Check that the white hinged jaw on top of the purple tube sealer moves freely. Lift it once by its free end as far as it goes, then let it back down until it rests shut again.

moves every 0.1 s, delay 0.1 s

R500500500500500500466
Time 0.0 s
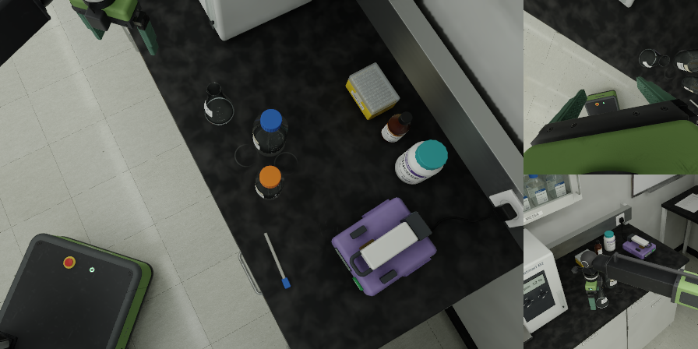C576 R428692368500600500596500472110e413625349

R508500492502501497500
R521499480505504493500
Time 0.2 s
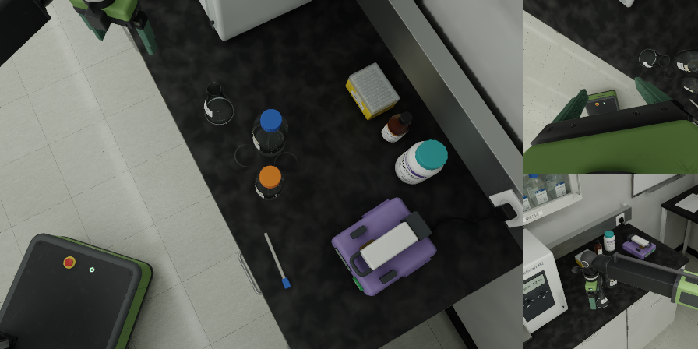C576 R428692368500600500596500472096e413625349

R535497467508506488500
R544495458511508485500
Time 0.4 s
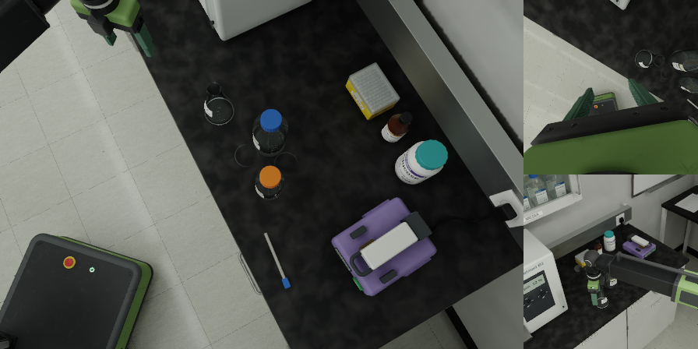C576 R432692365504600503595497469076e413625345

R548492453512508483500
R549489452513508483500
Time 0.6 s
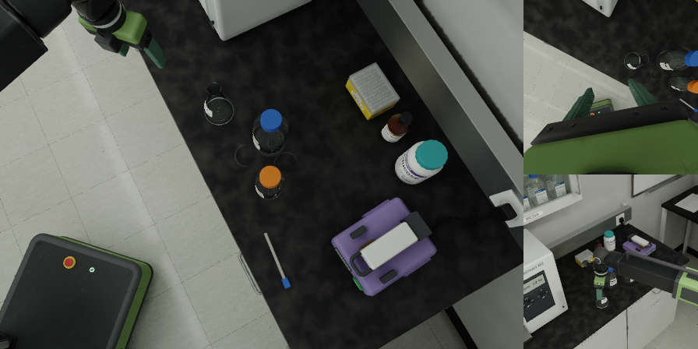C576 R440691358513599509593491465076e414625336

R549486452513508483500
R549483452513508483500
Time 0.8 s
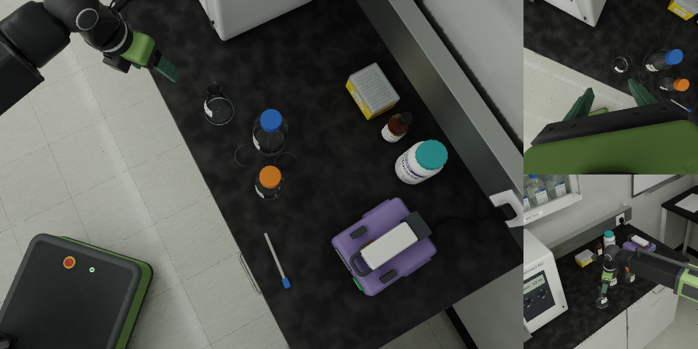C576 R448690349523596516590485459076e415625324

R548481453513508484500
R547478453514508484500
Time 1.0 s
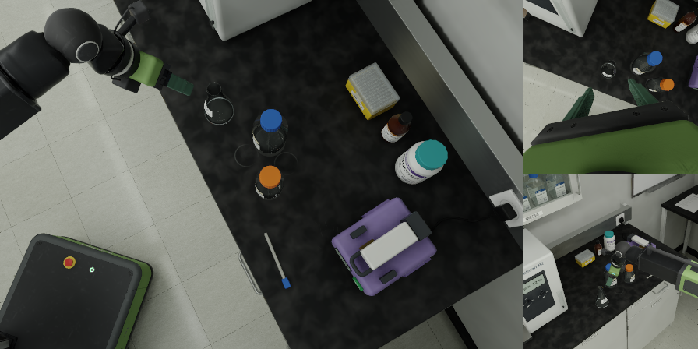C576 R457687341533592522586480454076e416625313

R547476454514508485500
R547474454514507485500
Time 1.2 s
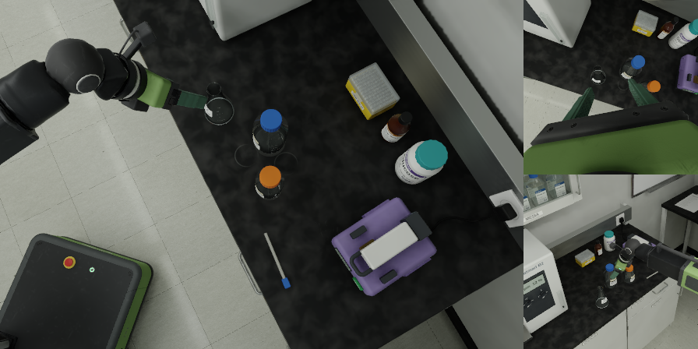C576 R464683334542587527582477448076e417625303

R547472454514507486500
R546471454514506486500
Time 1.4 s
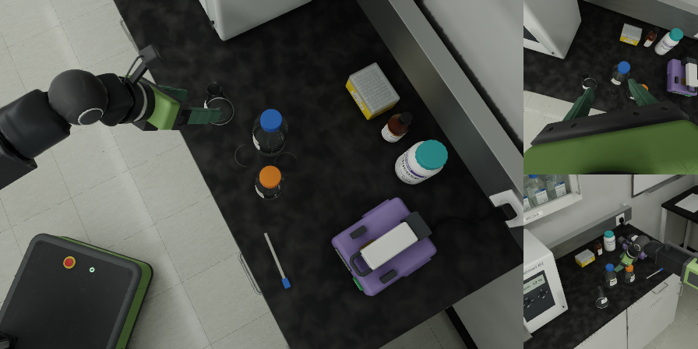C576 R472679326550580532578475443076e418625293

R545473454513506488500
R545475453512506490500
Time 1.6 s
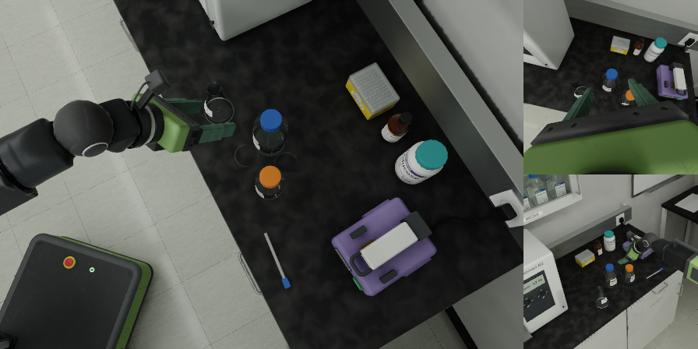C576 R480674318557573537574474438076e420625283

R546478452512506492500
R546479451512506493500
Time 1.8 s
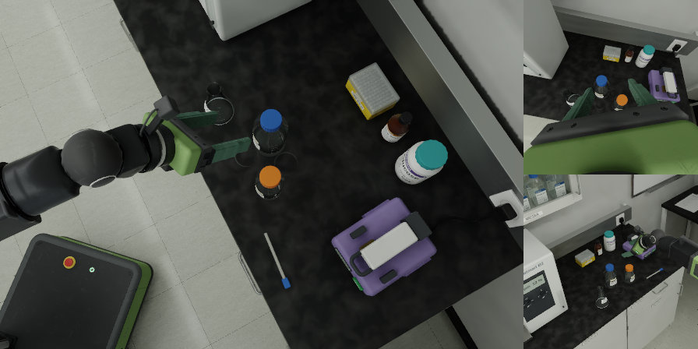C576 R488671310562568540571475434076e423625275

R546482450511506495500
R545486450509506497500
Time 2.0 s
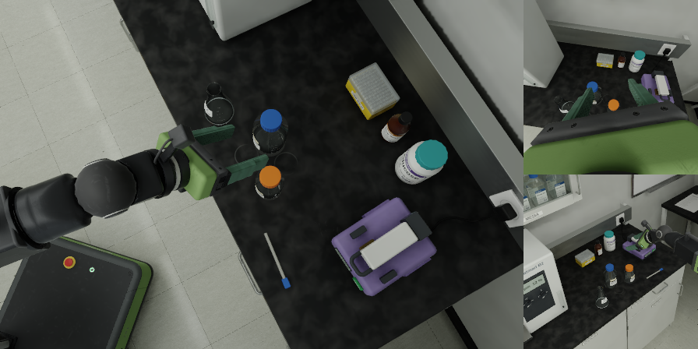C576 R496667302565563543568477430076e428625266

R546489450508506498500
R546491450508506499500
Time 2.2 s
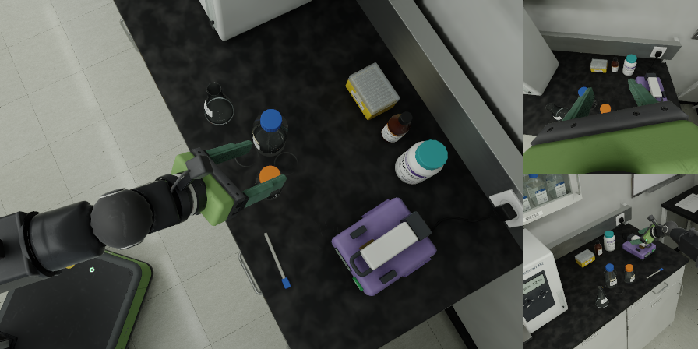C576 R503665294568559544565480427076e433625259

R546493449508505501500
R545496449507505502500
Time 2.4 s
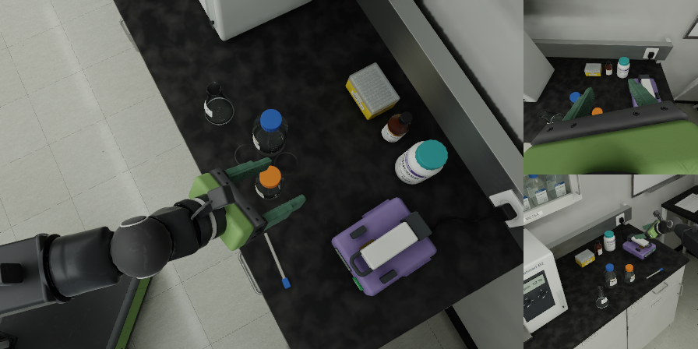C576 R511664285569557544563483424076e439625252

R545498449506505503500
R546499449506505503500
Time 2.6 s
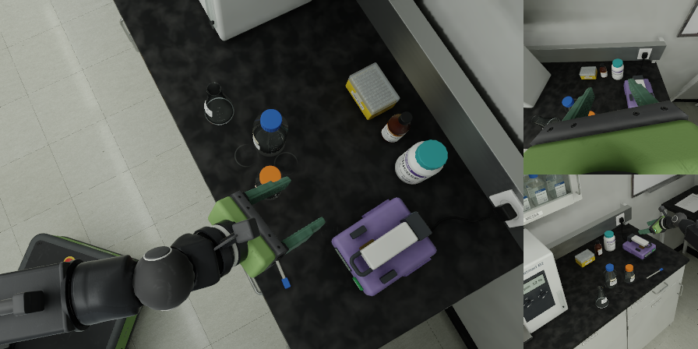C576 R519663277569556545561488422076e446625244

R546499449506505503500
R545500449506505504500
